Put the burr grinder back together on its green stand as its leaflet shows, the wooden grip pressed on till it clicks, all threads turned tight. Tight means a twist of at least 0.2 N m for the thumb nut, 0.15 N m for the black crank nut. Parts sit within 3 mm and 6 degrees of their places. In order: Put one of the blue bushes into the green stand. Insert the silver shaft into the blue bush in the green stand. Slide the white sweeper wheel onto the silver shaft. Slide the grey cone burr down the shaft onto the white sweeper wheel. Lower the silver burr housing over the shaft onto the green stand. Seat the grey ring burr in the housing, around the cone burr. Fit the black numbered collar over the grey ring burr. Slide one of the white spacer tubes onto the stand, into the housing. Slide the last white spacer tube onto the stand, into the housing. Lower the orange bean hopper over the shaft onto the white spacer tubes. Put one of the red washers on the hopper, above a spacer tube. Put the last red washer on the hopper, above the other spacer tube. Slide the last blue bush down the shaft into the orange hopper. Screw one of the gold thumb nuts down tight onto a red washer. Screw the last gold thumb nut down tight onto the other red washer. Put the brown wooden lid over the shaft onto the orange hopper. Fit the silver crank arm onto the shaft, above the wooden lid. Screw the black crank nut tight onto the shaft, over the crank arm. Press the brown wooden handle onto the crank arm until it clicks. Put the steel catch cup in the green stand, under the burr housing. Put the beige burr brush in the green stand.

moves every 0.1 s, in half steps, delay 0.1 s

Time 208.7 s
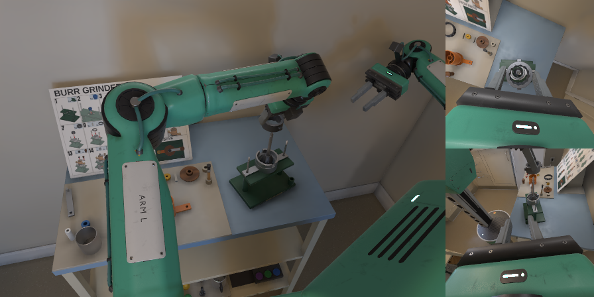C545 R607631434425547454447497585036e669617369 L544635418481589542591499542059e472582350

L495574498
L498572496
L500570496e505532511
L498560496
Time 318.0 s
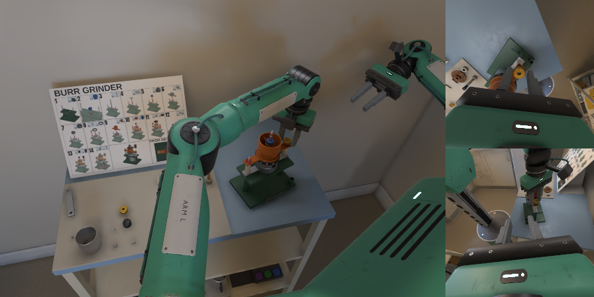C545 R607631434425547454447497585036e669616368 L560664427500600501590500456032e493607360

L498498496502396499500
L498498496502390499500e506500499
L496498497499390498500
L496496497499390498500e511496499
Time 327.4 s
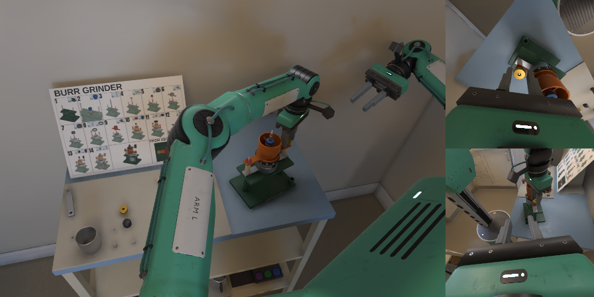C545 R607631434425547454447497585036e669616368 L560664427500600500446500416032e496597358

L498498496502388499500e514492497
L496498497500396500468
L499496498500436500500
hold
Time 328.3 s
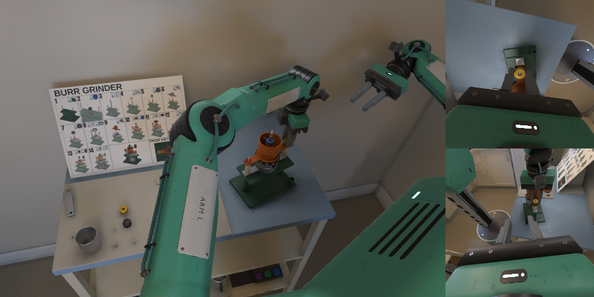C545 R607631434425547454447498585036e669616368 L560664427500600500524500403025e498594357

L500496496500602500500
L500496496500602500500e503518505
L499496494500604500500
L499496494500604500500
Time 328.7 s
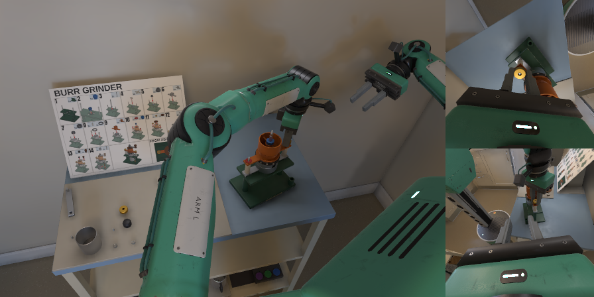C545 R607631434425547454447498585036e669616368 L560664427500600501456501410025e497596358

L499496494498604501500e504520503
L499496494498604501500
L499496494498604501500e505518502
L497496495498602501500
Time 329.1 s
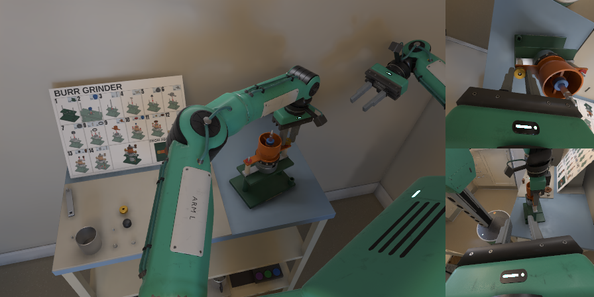C545 R607631434425547454447498585036e669616368 L560664427500600501405501468025e495599358

L497496495498604501500e508516503
L497496495498604501500
L497496495501604502500
L497496495501604502500e508512503
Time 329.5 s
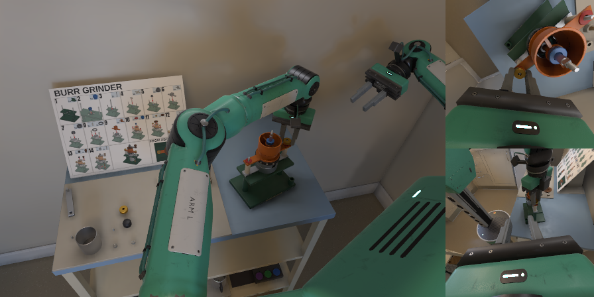C545 R607631434425547454447497585036e669616368 L560664427501600501410500545025e495601359

L497496495499602503500
L497496495499602503500
L497496495500604500500e505510502
L497496495500604500500
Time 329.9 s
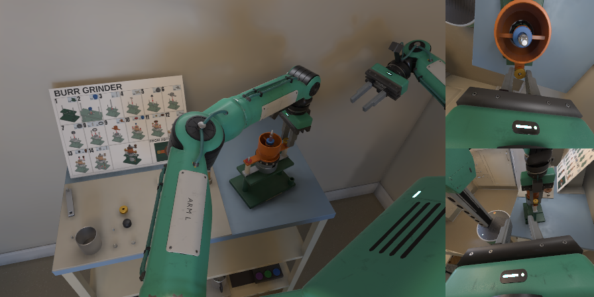C545 R607631434425547454447498585036e669616368 L560664427500600501468499595025e494603359

L497496495500606500500
L497496495500600500500e506512504
L497496495500576500500
L498498496500496500500
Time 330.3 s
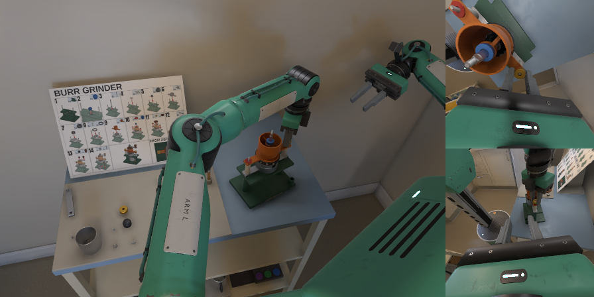C545 R607631434425547454447498585036e669616368 L560664427500600501542499591025e494604359

hold
hold
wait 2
L496498497500502500500
L496498497500506500500
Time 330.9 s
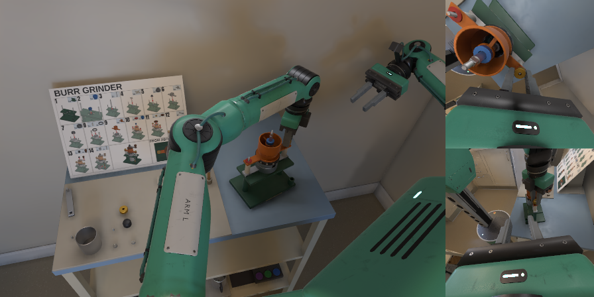C545 R607631434425547454447497585036e669616368 L560664427500600501541499591024e494605360

hold
hold
L496498497500502500511
hold
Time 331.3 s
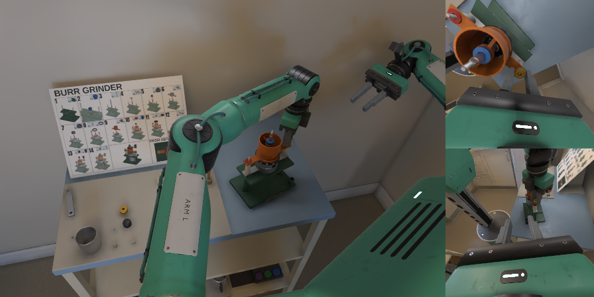C545 R607631434425547454447497585036e669616368 L560664427501600501542499591024e494605360

hold
hold
L500494496
L500476496
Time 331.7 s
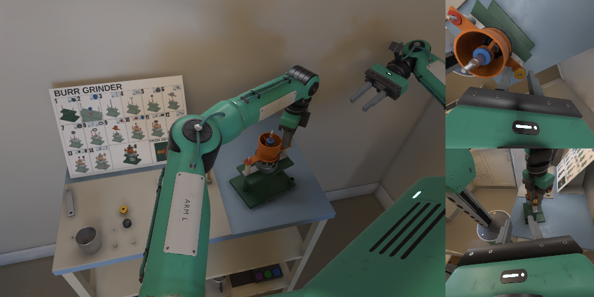C545 R607631434425547454447497585036e669616368 L559664427501600501543499590036e494605360

L498454496
L496430496e509466491
L492412493502498499500
L471402488500490500500
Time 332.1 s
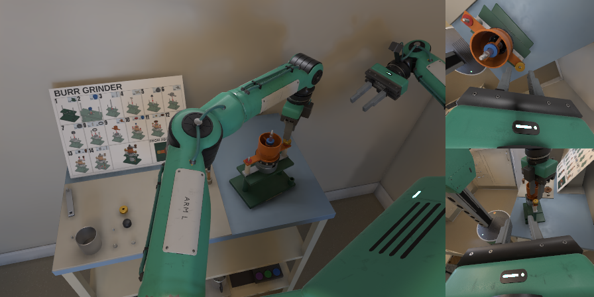C545 R607631434425547454447498585036e669616368 L559653427501600501543499590036e494600359

L448406481500478500506
L419442474500466500500e424462487
L395484466500456500500e393476484
L385520464499454498500e384498483
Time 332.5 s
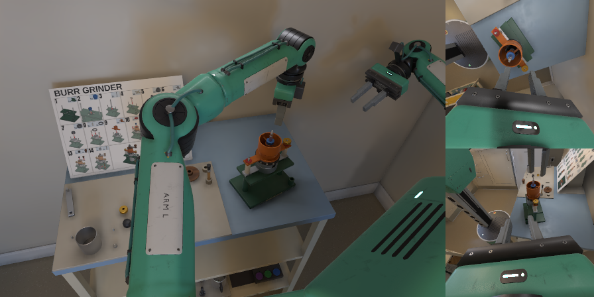C545 R607631434425547454447497585036e669616369 L546637422500600502525498597042e483590356

L388542465499454498500e392510481
L393552467498454501500e401516476
L395554466498454501500e405518472
L395556466499456498500e408522468
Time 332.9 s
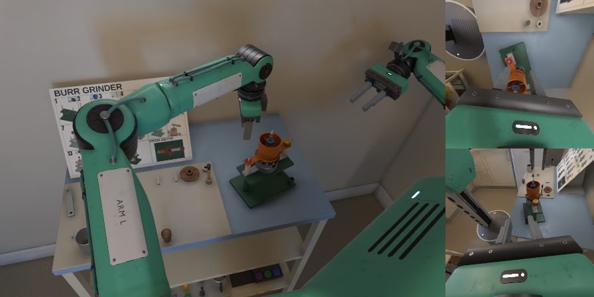C545 R607631434425547454447497585036e669616368 L523646415500600502490498599042e458590350

L392554465499456498500e412524464
L392552465500456500500e417524459
L395552466498456501500e426524459
L396554467498456501500e428524456
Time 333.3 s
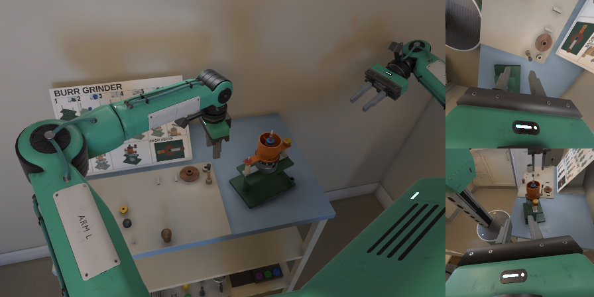C545 R607631434425547454447498585036e669616368 L499659407500600502457498590042e437594341

L398554467500456500500e431526452
L395554466500456500500e434528448
L396552467499458498500e440528448
L394552468500456500500e443526446
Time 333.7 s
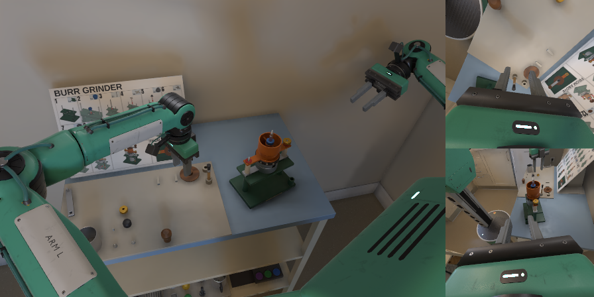C545 R607631434425547454447497585036e669616368 L477671400500600502429499571042e421599329

L395552466500456500500e448528446
L395554466500456500500e452530446
L396554467500456500500e457530446
L397552469500456500500e462528447
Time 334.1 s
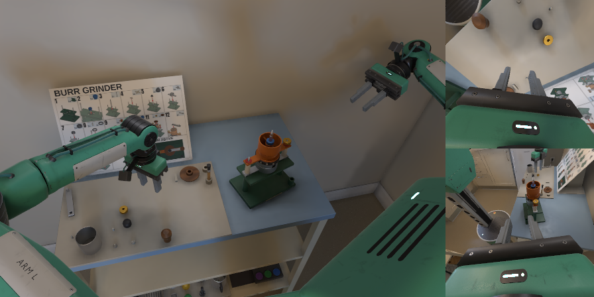C545 R607631434425547454447497585036e669616368 L454683393500600502410499543042e409605315

L404550470500460500500e470524455
L425538475500468500500
L450524481500478500500
L475512490
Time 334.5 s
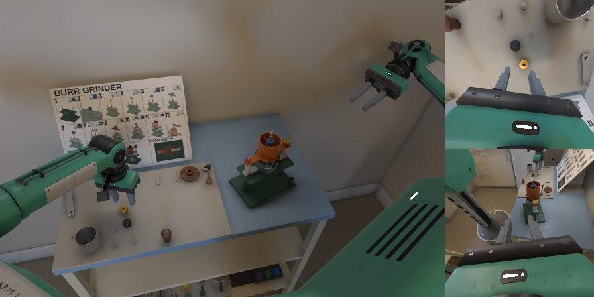C545 R607631434425547454447498585036e669616369 L435693387500600501401500517042e402610304

hold
hold
hold
hold
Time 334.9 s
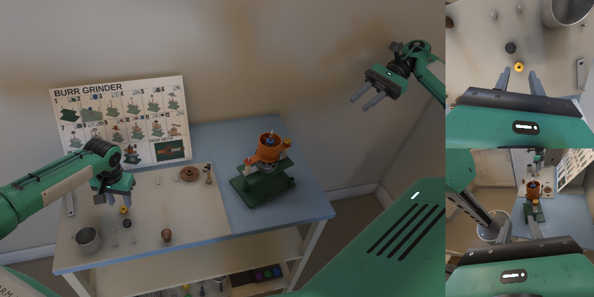C545 R607631434425547454447498585036e669616369 L433694386500600501401500515042e401611302

hold
hold
L502496499
L502496499500498500500
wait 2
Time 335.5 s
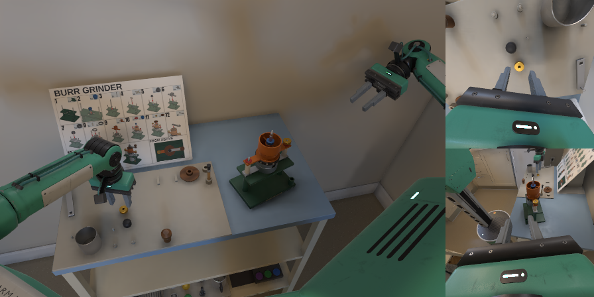C545 R607631434425547454447498585036e669616369 L434694386500600501401500514042e401611302

L502520499
L502540499498502501500
L502542499
L502530499
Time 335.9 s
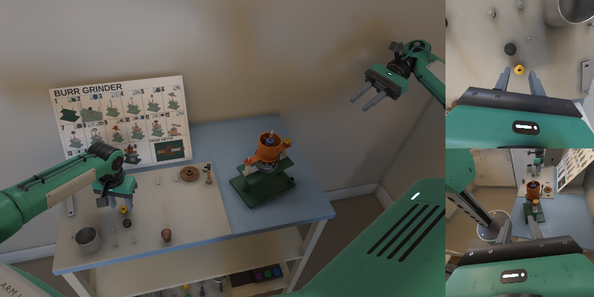C545 R607631434425547454447497585036e669616369 L434700386500600500401500515042e401613304

L501516497
hold
hold
L499498498503500501460
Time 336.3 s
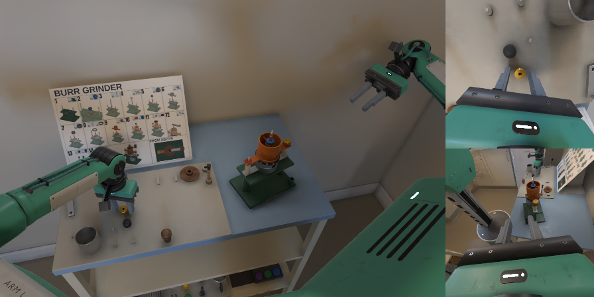C545 R607631434425547454447497585036e669616369 L434703386500600500401500515042e402615305

hold
L499498498500500500500
hold
hold
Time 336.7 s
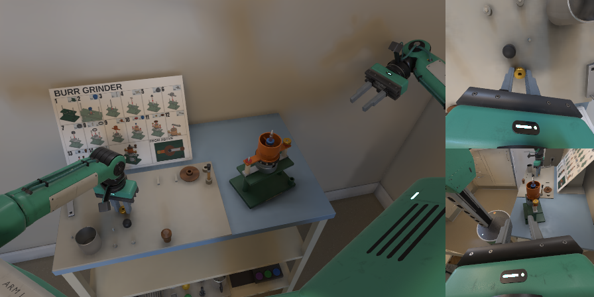C545 R607631434425547454447497585036e669616369 L434703386500600501401499515025e402615305

hold
L508482498500496500500e506486508
L519466502500490500500e507480510
L547456508500474500500
L574454514500458500500
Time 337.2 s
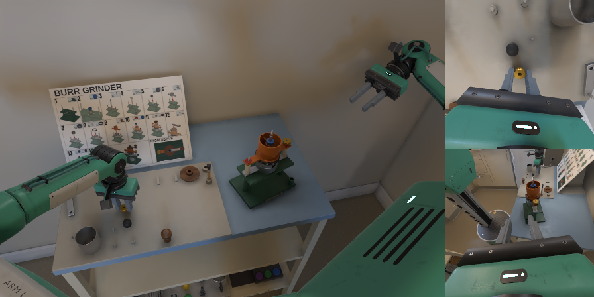C545 R607631434425547454447498585036e669617369 L436700387500600501401499511025e402612305

L594454517500450500500
L604452519500444500500e541472560
L607450520500442500500e547468561
L604448519499442498500e551470561
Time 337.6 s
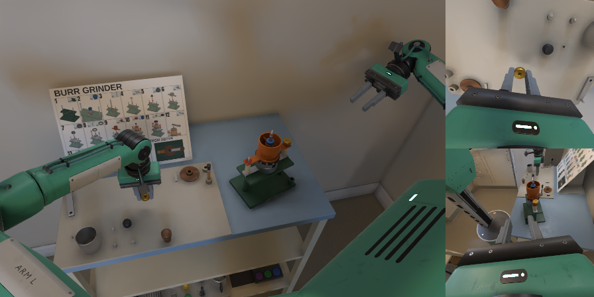C545 R607631434425547454447498585036e669617369 L455690391499600501403500475025e408607315

L603450517499442498500
L604450519502442499500
L604450519502442499500
L604450519500442500500e571468556
